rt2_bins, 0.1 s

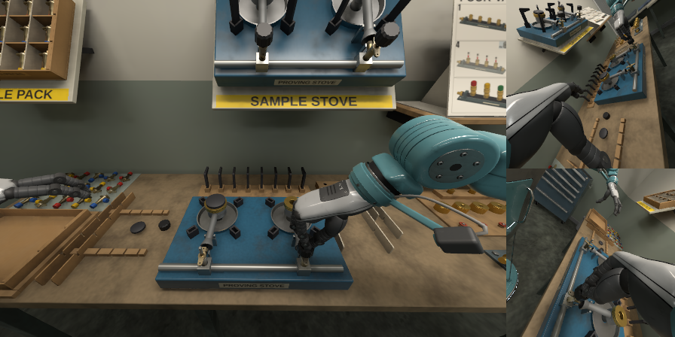R 401 -105 154, 0 0 -100, 26 96 0, 0, tips 14 43 124, 21 50 125, 5 47 123. L 410 385 185, 18 -19 -96, -65 72 -26, 96, tips 16 36 106, 21 -130 107, 4 -130 108. Base. Head 0 33. Camera 212 0 438, 84 0 -54, 0 -100 0

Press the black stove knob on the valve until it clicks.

0 128 128 130 128 128 128 255 128 128 128 128 128 128 128 128 128 128 128 128 128 128 128 0 128 128 128 128 128 128 128 128 128 128 128 128 128 128
